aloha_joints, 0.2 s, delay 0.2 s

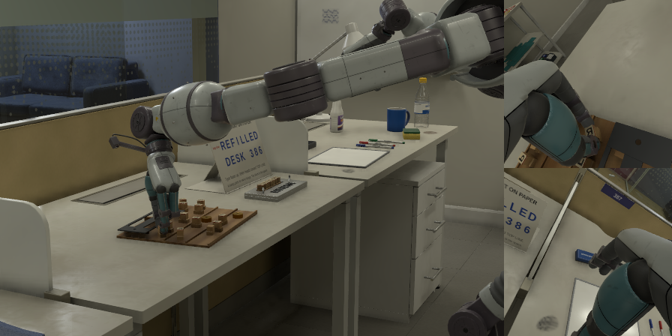R joints 77 55 -34 129 52 -97 51, 647 -249 288, 0 0 -100, 100 0 0, 119, tips 21 -14 152, 30 130 154, 6 130 155. L joints 94 61 -79 69 70 -111 159, 656 664 37, 0 0 -100, 89 -46 0, 3, tips 21 -40 153, 24 -73 156, 9 -54 84. Torso joints 419. Base. Camera -602 2032 555, 58 -79 -20, -81 -59 0
[1.649, 1.062, -1.378, 1.198, 1.221, -1.936, 2.780, 0.02, 0.021, -0.040, 0.153, 0.024, -0.073, 0.156, 0.009, -0.054, 0.084, 1.350, 0.965, -0.600, 2.254, 0.903, -1.700, 0.887, 1.00, 0.021, -0.014, 0.152, 0.030, 0.130, 0.154, 0.006, 0.130, 0.155, 0.419, 0.000, 0.000, 0.000]

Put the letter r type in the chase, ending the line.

[1.654, 1.067, -1.375, 1.206, 1.221, -1.946, 2.781, 0.00, 0.023, -0.055, 0.149, 0.026, -0.058, 0.151, 0.009, -0.054, 0.080, 1.350, 0.966, -0.600, 2.254, 0.903, -1.699, 0.887, 1.00, 0.021, -0.014, 0.152, 0.030, 0.130, 0.154, 0.006, 0.130, 0.155, 0.419, 0.000, 0.000, 0.000]
